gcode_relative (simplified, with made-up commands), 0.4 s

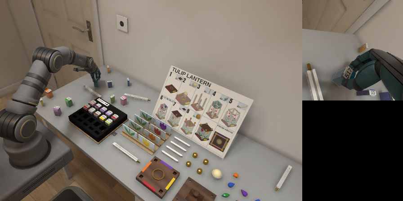R 602 257 851, 0 0 -100, 89 46 0, 22, tips 13 20 104, 18 54 105, 3 55 105. Base. Camera -56 -651 1627, 61 45 -65, 62 -78 5

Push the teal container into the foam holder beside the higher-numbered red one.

G91 G1 X-16.9 Y-10.8 Z58.6 A-0.1 B0.0 C-14.4 S7.0
M100 (index) 0.0 -0.9 -0.2
M100 (middle) -0.1 -2.1 -0.2
